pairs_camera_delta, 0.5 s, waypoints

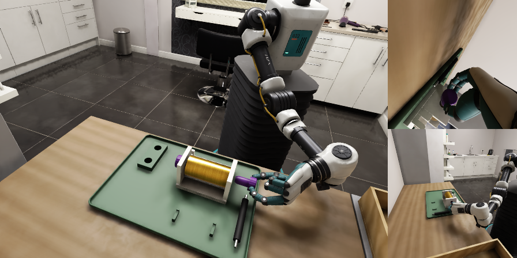R 167 151 605, -90 -6 42, -35 68 -64, 29, tips 14 26 124, 24 69 125, 6 69 125, -10 43 56, -22 42 51. Base. Camera 538, 7 -79 -61

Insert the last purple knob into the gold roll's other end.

position x=-8 y=-1 z=+1 rotation rx=+0.1 ry=+0.0 rz=+0.0 grip=-15 thumb thumb_x=+2 thumb_y=+21 thumb_z=-6 index index_x=-2 index_y=-12 index_z=-3 middle middle_x=+0 middle_y=-10 middle_z=-4 ring ring_x=+0 ring_y=+0 ring_z=+0 little little_x=+1 little_y=-1 little_z=+1 | base forward=+0 left=+0 turn_left=+0.0
